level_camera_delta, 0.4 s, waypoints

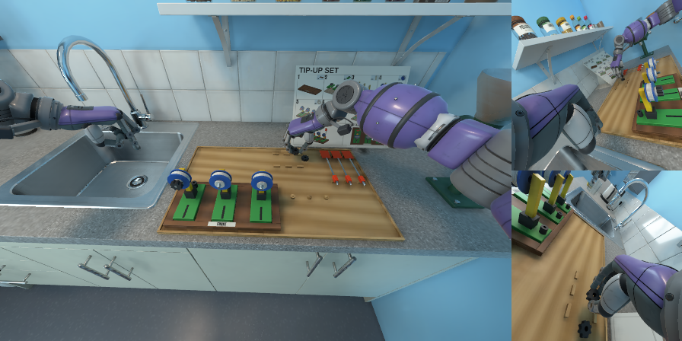R 139 356 475, 3 99 15, -95 -2 31, 18, tips 15 29 124, 24 63 125, 6 61 125, -10 43 56. L -318 264 368, 32 94 12, -74 33 -58, 0, tips 21 -44 80, 17 -48 124, 6 -44 74, -10 -40 66. Base. Head 2 44. Camera 424, 0 69 72, 100 0 0

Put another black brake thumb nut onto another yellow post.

R472410477548501493485t501514496i499493498m500493497r500500500 L500500500t500500500i500500500m500500501r500500500
